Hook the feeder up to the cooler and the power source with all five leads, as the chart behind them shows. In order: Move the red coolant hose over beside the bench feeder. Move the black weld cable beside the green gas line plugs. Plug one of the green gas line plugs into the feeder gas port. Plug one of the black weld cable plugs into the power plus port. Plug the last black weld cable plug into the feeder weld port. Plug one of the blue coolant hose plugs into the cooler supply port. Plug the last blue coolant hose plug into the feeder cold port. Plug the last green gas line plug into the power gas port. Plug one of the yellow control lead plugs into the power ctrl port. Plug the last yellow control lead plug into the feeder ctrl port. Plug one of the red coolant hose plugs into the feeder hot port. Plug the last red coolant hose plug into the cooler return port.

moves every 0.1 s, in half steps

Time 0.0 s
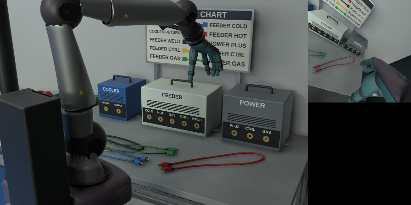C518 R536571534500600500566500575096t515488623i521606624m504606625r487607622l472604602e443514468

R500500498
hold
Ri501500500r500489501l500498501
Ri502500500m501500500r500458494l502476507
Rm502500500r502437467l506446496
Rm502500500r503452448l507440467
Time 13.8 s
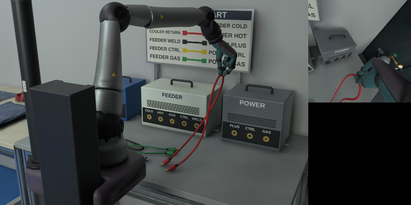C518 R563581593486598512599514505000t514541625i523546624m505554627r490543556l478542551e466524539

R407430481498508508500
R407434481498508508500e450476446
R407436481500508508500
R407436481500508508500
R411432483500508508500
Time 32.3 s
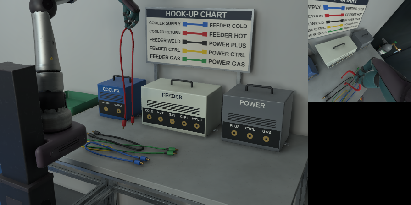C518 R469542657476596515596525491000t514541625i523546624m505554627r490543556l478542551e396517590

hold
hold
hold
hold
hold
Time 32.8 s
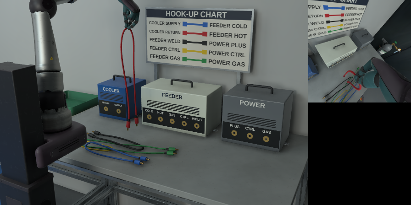C518 R469542657476596515596525491000t514541625i523546624m505554627r490543556l478542551e396517590

hold
hold
hold
hold
hold
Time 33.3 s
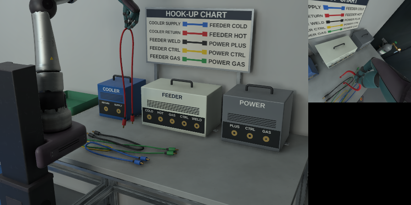C518 R469542657476596515596525491000t514541625i523546624m505554627r490543556l478542551e396517590

hold
hold
hold
hold
hold
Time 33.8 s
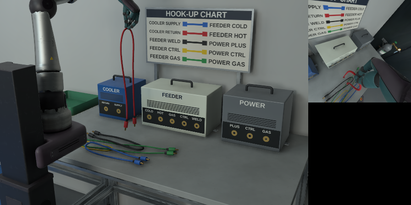C518 R469542657476596515596525491000t514541625i523546624m505554627r490543556l478542551e396517590

hold
hold
hold
hold
hold
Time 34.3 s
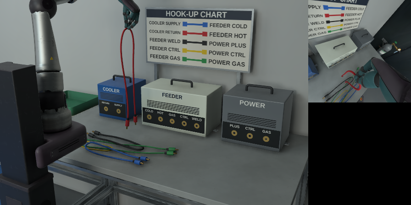C518 R469542657476596515596525491000t514541625i523546624m505554627r490543556l478542551e396517590

hold
hold
hold
hold
hold
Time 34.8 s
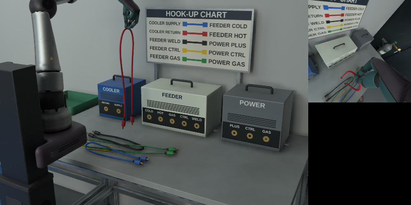C518 R469542657476596515596525491000t514541625i523546624m505554627r490543556l478542551e396517590

hold
hold
hold
hold
hold
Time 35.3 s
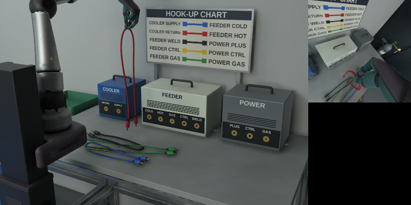C518 R469542657476596515596525491000t514541625i523546624m505554627r490543556l478542551e396517590

hold
hold
hold
hold
hold
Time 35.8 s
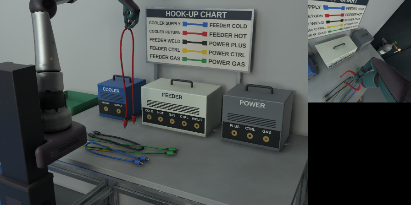C518 R469542657476596515596525491000t514541625i523546624m505554627r490543556l478542551e396517590

hold
hold
hold
hold
hold
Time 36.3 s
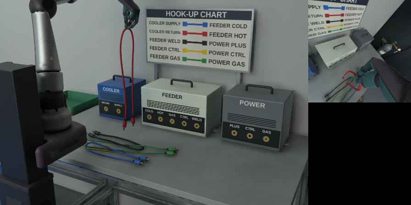C518 R469542657476596515596525491000t514541625i523546624m505554627r490543556l478542551e396517590

hold
hold
hold
hold
hold
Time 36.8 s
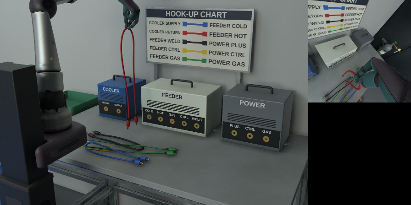C518 R469542657476596515596525491000t514541625i523546624m505554627r490543556l478542551e396517590

hold
hold
hold
hold
hold
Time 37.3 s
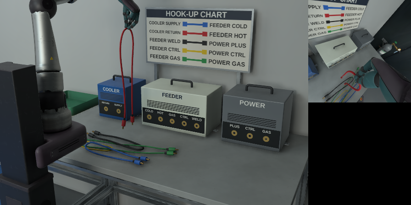C518 R469542657476596515596525491000t514541625i523546624m505554627r490543556l478542551e396517590

hold
hold
hold
hold
hold
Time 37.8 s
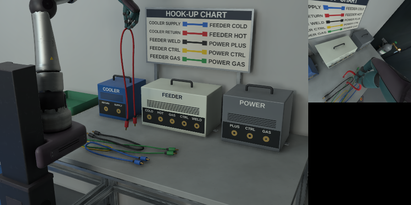C518 R469542657476596515596525491000t514541625i523546624m505554627r490543556l478542551e396517590

hold
hold
hold
hold
hold
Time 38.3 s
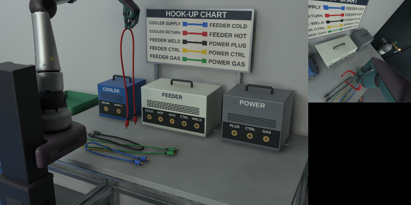C518 R469542657476596515596525491000t514541625i523546624m505554627r490543556l478542551e396517590

hold
hold
hold
hold
hold
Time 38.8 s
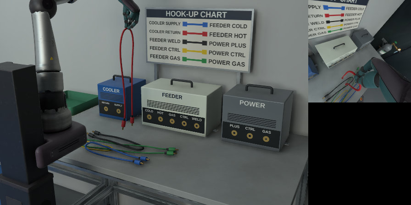C518 R469542657476596515596525491000t514541625i523546624m505554627r490543556l478542551e396517590

hold
hold
hold
hold
hold
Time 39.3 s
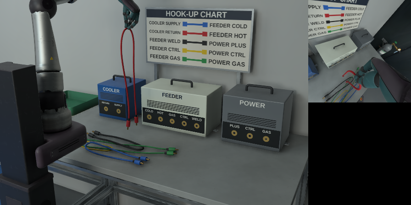C518 R469542657476596515596525491000t514541625i523546624m505554627r490543556l478542551e396517590

hold
hold
hold
hold
hold
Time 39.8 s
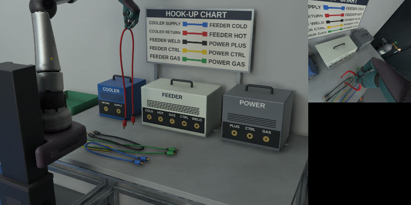C518 R469542657476596515596525491000t514541625i523546624m505554627r490543556l478542551e396517590

hold
hold
hold
hold
hold
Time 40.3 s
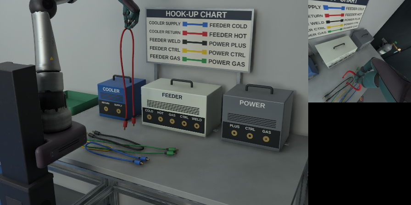C518 R469542657476596515596525491000t514541625i523546624m505554627r490543556l478542551e396517590

hold
hold
hold
hold
hold
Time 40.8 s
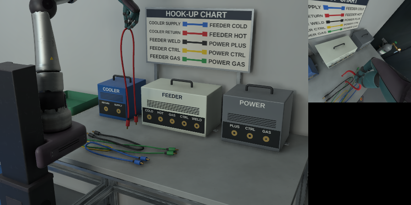C518 R469542657476596515596525491000t514541625i523546624m505554627r490543556l478542551e396517590

hold
hold
hold
hold
hold
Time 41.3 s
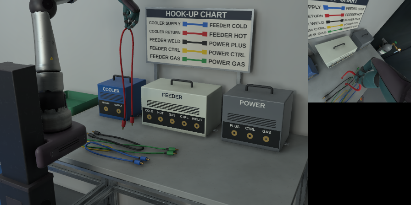C518 R469542657476596515596525491000t514541625i523546624m505554627r490543556l478542551e396517590

hold
hold
hold
hold
hold
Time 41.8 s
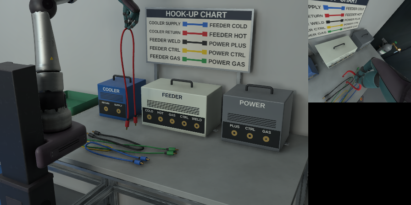C518 R469542657476596515596525491000t514541625i523546624m505554627r490543556l478542551e396517590

hold
hold
hold
hold
hold
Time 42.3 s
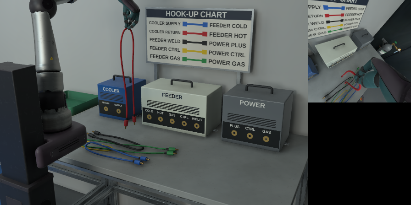C518 R469542657476596515596525491000t514541625i523546624m505554627r490543556l478542551e396517590

hold
hold
hold
hold
hold
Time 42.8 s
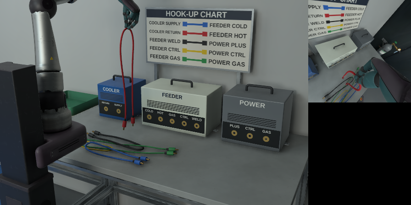C518 R469542657476596515596525491000t514541625i523546624m505554627r490543556l478542551e396517590

hold
hold
hold
hold
hold
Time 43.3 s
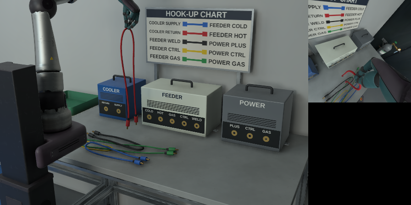C518 R469542657476596515596525491000t514541625i523546624m505554627r490543556l478542551e396517590

hold
R498498498
R494498502
R486498508502500500500
R480498515
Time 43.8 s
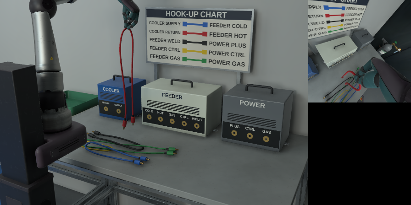C518 R468542658476596515596526491000t514541625i523546624m505554627r490543556l478542551e395517591

R473498523504498500500
R465498529504498500500
R455498539506498500500
R446498548506498500500
R438498556508498500500
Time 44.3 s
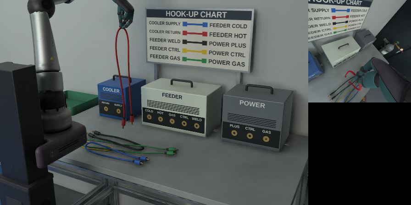C518 R461542664476596517596525493000t514541625i523546624m505554627r490543556l478542551e393517591

R430498564510496500500
R420498573510496500500
R413498579512496500500
R405498587512496500500
R401500591512496502500
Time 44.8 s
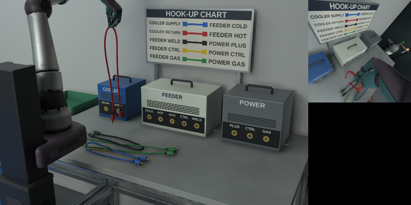C518 R446542679476594523597525497000t514541625i523546624m505554627r490543556l478542551e390519594

R399498593512496502500
R399500593514496502500e470526551
R397504593514496502500
R399508593514496500500
R401514591512496500500
